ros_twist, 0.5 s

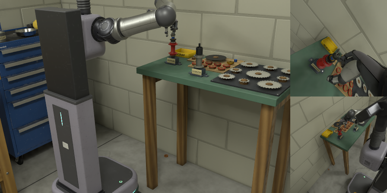R 467 -219 1046, 0 0 -100, 100 -2 0, 34, tips 12 8 104, 12 72 105, 5 37 63, -8 34 56. Base. Camera -960 -1235 1390, 70 60 -38, 64 -77 -3

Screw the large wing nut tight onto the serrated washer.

twist: {linear: {x: -0.009, y: 0.023, z: 0.000}, angular: {x: 0.00, y: 0.00, z: 0.00}}
gripper: {position: 0.032}
thumb: {thumb_x: 0.000, thumb_y: 0.000, thumb_z: 0.000}
index: {index_x: 0.003, index_y: -0.001, index_z: 0.002}
middle: {middle_x: 0.000, middle_y: 0.000, middle_z: 0.000}
ring: {ring_x: 0.000, ring_y: 0.000, ring_z: 0.000}
cmd_vel: {linear: {x: 0.000, y: 0.000}, angular: {z: 0.000}}
